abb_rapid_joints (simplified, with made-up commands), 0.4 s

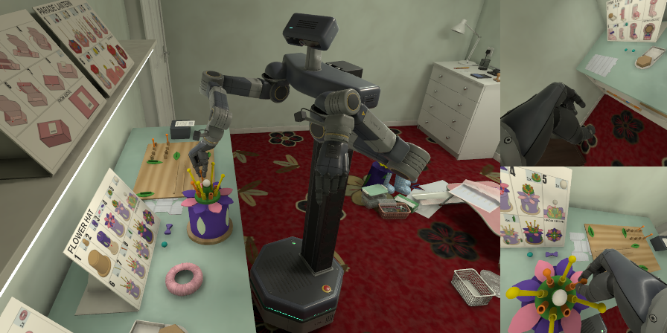R joints -3 101 -98 73 79 -95 132, 513 61 1053, 0 27 -96, 59 -78 -22, 0, tips 15 36 125, 16 53 126, 6 45 64, -10 42 58, -22 41 52. L joints 105 91 -46 107 74 -107 43, 302 520 1219, 0 0 -100, -64 -77 0, 26, tips 15 -18 125, 15 -75 126, 6 -44 74, -10 -40 66, -22 -39 60. Torso joints 622. Base. Camera 736 1095 1730, -32 -79 -53, -93 38 0
T_ROB_R: MoveAbsJ [-3.5,100.9,-97.8,73.0,78.7,-94.8,131.9], v10, fine, tool0;
T_ROB_R: g_MoveTo 0.0;
T_ROB_R: Set_thumb [15.4,36.3,124.6];
T_ROB_R: Set_index [16.3,53.2,126.0];
T_ROB_R: Set_middle [6.5,44.6,64.3];
T_ROB_R: Set_ring [-9.7,41.8,57.6];
T_ROB_R: Set_little [-21.8,40.9,52.2];
T_ROB_L: MoveAbsJ [104.6,90.9,-46.1,107.1,74.2,-106.8,42.9], v10, fine, tool0;
T_ROB_L: g_MoveTo 26.1;
T_ROB_L: Set_thumb [14.7,-18.4,124.6];
T_ROB_L: Set_index [14.8,-75.2,125.5];
T_ROB_L: Set_middle [6.4,-43.8,74.4];
T_ROB_L: Set_ring [-9.6,-39.9,65.9];
T_ROB_L: Set_little [-21.7,-39.0,59.7];
Set_torso [622.2];
Set_base [0.0,0.0,0.0];

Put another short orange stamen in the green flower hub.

T_ROB_R: g_MoveTo 3.5;
T_ROB_R: Set_thumb [15.4,31.7,124.6];
T_ROB_R: Set_index [15.7,58.0,126.1];
T_ROB_R: Set_middle [6.5,44.6,64.2];
T_ROB_R: Set_ring [-9.9,41.2,58.2];
T_ROB_R: Set_little [-21.3,40.5,52.3];
T_ROB_L: g_MoveTo 26.5;
T_ROB_L: Set_thumb [14.8,-18.0,124.5];
T_ROB_L: Set_index [14.7,-75.1,125.5];
T_ROB_L: Set_middle [6.4,-43.8,73.8];
T_ROB_L: Set_ring [-9.6,-39.9,65.6];
T_ROB_L: Set_little [-21.5,-39.0,59.7];
